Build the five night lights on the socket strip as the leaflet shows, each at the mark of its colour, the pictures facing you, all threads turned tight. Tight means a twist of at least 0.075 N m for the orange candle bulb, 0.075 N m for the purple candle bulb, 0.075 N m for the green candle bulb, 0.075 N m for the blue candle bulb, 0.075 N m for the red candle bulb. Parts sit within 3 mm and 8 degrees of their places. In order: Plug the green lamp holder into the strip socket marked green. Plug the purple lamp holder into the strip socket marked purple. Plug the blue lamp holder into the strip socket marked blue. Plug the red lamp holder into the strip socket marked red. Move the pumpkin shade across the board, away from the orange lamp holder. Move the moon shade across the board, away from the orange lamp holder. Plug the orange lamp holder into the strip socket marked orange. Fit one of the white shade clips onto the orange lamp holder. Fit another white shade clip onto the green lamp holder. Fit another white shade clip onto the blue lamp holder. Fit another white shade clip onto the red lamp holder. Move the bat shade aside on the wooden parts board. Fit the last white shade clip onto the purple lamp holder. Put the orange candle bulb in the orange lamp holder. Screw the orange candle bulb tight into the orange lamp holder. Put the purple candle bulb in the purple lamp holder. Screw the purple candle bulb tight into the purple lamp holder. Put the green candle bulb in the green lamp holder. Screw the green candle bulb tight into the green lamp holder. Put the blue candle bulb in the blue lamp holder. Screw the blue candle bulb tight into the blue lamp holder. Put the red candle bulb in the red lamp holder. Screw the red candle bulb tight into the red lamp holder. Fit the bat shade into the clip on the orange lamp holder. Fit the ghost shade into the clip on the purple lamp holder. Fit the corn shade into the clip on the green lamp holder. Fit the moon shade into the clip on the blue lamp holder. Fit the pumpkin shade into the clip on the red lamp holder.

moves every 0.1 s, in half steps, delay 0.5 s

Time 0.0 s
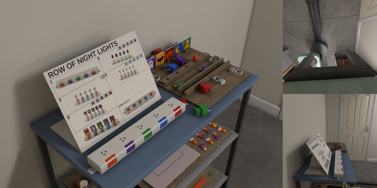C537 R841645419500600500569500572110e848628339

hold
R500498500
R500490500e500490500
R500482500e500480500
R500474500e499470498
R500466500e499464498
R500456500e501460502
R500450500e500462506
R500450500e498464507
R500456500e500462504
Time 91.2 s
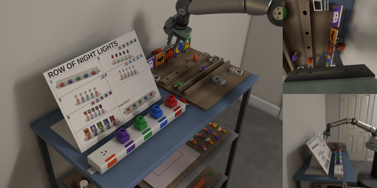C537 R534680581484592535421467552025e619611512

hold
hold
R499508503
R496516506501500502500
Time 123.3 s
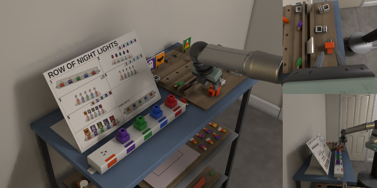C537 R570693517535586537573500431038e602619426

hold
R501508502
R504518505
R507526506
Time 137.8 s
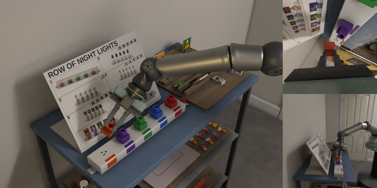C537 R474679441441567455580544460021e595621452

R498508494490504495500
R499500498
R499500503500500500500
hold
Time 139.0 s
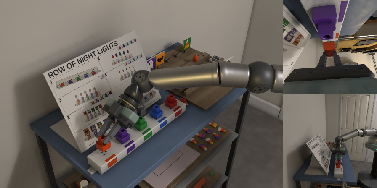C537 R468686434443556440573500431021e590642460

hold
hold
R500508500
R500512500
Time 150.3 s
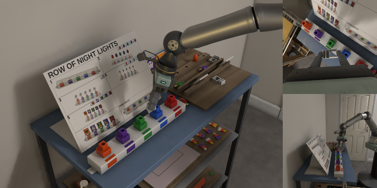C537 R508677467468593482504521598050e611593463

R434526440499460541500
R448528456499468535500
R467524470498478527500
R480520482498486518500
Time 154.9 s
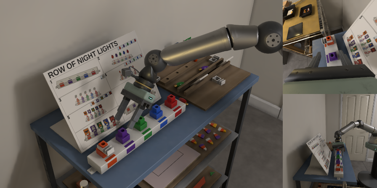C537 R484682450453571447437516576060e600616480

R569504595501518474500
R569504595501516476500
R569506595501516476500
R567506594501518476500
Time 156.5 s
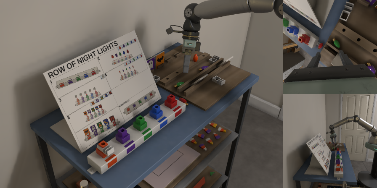C537 R547685537490593465514536592063e620602505

R569516594513526478500
R567518590515528477500
R561520579514526480500
R548522563512522482500
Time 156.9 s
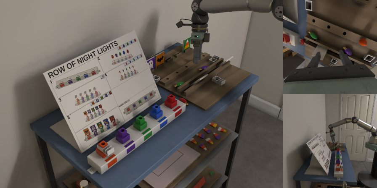C537 R562687558500595470534528590063e622607512

R534520543509516486500
R520516524505510492500
R509508512503504497500
R503502503
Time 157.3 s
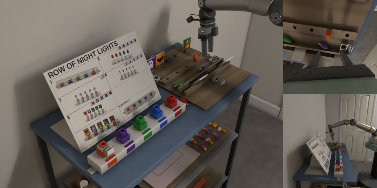C537 R576690577510597477553514584063e624615520

hold
R500500500
hold
hold
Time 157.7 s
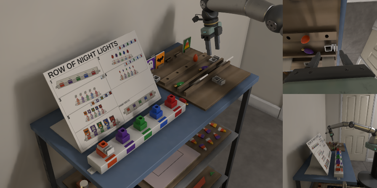C537 R586694589519597483566501575063e624624525

R500502500
R502508499
R502516499
R501524497
R503532497499502498500
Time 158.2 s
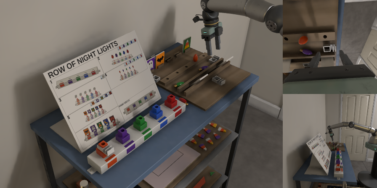C537 R586694589519597483566500575063e624623525

R505534496
R505532496
R503520497
R500510500
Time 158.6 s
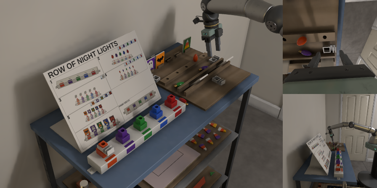C537 R586697589519597483566500575063e624624525

R500504500
hold
hold
R500500500500500500482
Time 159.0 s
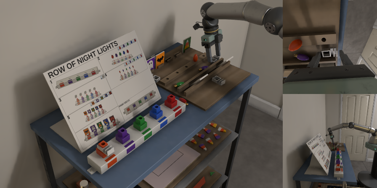C537 R587704588520596483567500574063e624625525

hold
hold
hold
hold
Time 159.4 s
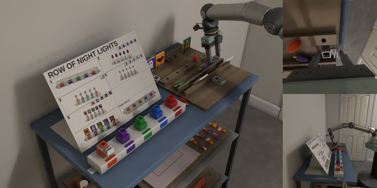C537 R587705588520597483567500574063e623626525

R500500500500500500494
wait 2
R497490499500502500500
R493480494500504500500
R485468482503510501500
R474460467503518501500
R460452447503526501500
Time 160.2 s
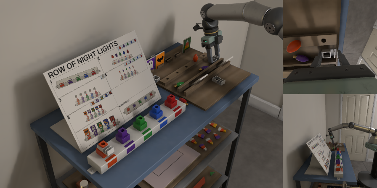C537 R587705588520597483567500574050e623626525

R450454432505532502500
R441458420505534502500e477446436
R438466412503534501500
R437472411503532501500
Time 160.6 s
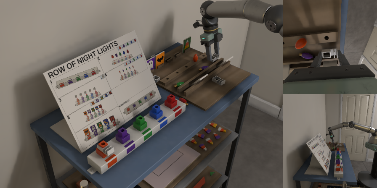C537 R586701587519597483570499571050e623623523

R437476411503532501500
R437480409501530502500
R435482409501530502500
R437482409501530502500
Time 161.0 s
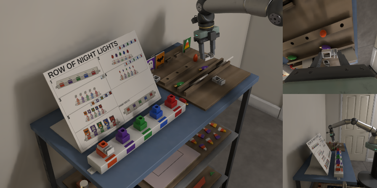C537 R575691572513598483584498554050e619611512

R436486407501528502500
R436490407501528502500
R436490407499528503500
R437490409499528503500
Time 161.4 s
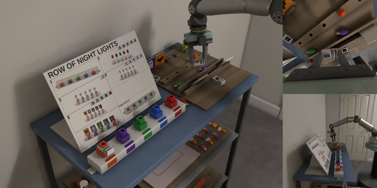C537 R559685550507598482596498528050e615603499

R437492409499530503500
R436494407499530503500
R436494407498528501500
R436496407498528501500
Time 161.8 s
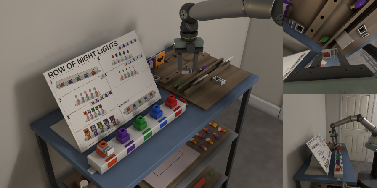C537 R545682529502598481600499506050e612599487

R436498407499530503500
R437500409497532503500e479520450
R435502409496534501500
R434508408496536501500
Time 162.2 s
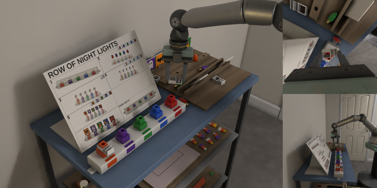C537 R531680508496598481599501484050e609599476

R437512409494536502500
R446516422494534502500
R456518438494530502500
R470518456497522503500
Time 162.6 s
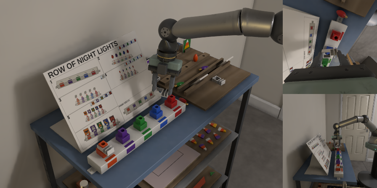C537 R517680488491598481592501461050e604603466

R481514473499514503500
R491508488498508501500
hold
hold
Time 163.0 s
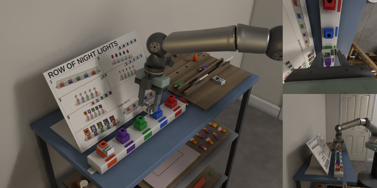C537 R505682471486597481580500440050e599611458

hold
hold
R500502500
R499504498
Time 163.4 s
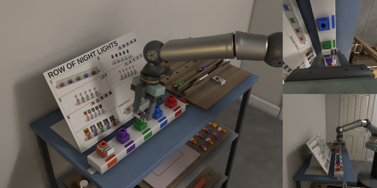C537 R500686464482597481572500431050e598615454

R501508497
R502510499
R500512500
R500512500
R500512500
R500512500
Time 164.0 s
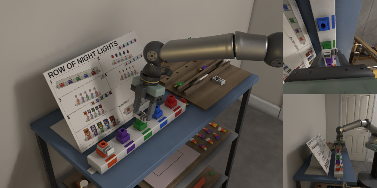C537 R500686464482596481572500431050e598615455

R500512500
R500510500
R500510500
R500510500
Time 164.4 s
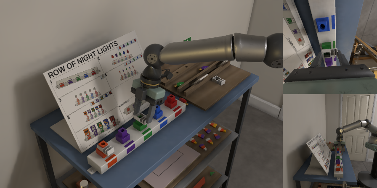C537 R500688464482596481572500431050e598616454

R500508500
R500504500
R500502500
hold
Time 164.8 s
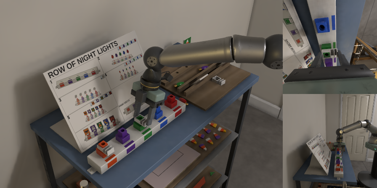C537 R500691464482596481572500431050e597616454

hold
R500500500500500500510
hold
hold
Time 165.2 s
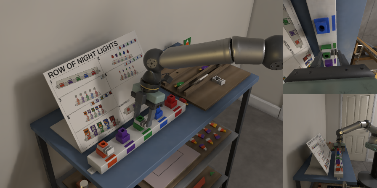C537 R500693464482596481572500431050e597617454

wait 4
R502494499
R503486501
R507474508502496499500
R512464515503492501500
R526456528504484500500
